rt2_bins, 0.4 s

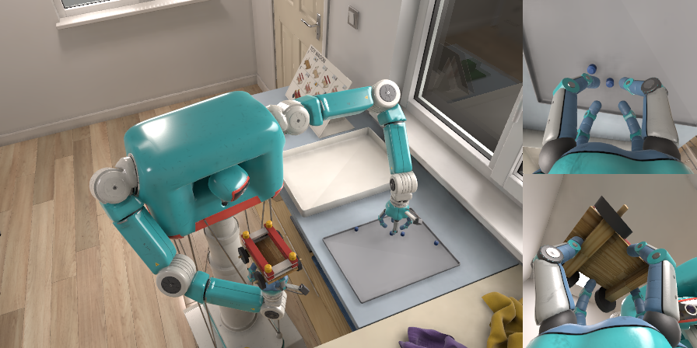R 384 0 363, -1 0 100, -100 0 -1, 93, tips 0 -53 123, 39 0 123, 0 53 123, -41 0 124. L 291 542 52, 1 1 -100, 75 -66 0, 40, tips 0 26 123, 27 0 123, 0 -28 123, -28 0 123. Base. Camera 919 -254 1203, -66 31 -68, 48 88 -6

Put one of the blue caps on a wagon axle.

0 128 128 128 128 128 128 96 128 128 128 128 128 128 128 128 128 128 128 128 128 127 117 128 128 128 207 128 125 128 125 128 128 128 132 128 131 128 128 128 128 128
